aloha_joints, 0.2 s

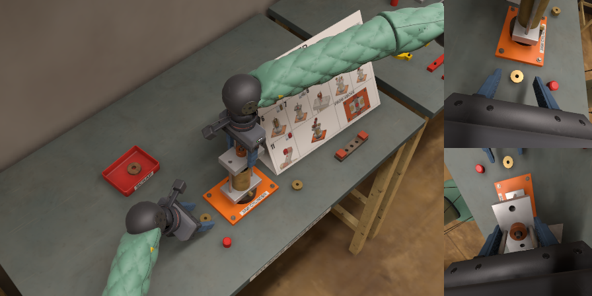R joints -46 144 61 106 -57 81 -21, 708 -122 1037, 0 0 -100, 99 -17 0, 59. L joints 90 43 -84 106 -60 60 -43, 733 18 906, -12 -69 -71, -99 17 0, 62. Torso joints 456. Base. Camera 257 503 2060, 39 -47 -79, -79 -61 -2
[1.573, 0.759, -1.467, 1.856, -1.045, 1.055, -0.751, 0.56, -0.802, 2.521, 1.060, 1.856, -0.996, 1.406, -0.371, 0.53, 0.456, 0.000, 0.000, 0.000]

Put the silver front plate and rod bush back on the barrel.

[1.573, 0.759, -1.467, 1.857, -1.045, 1.054, -0.751, 0.56, -0.806, 2.521, 1.055, 1.862, -1.001, 1.398, -0.369, 0.44, 0.456, 0.000, 0.000, 0.000]
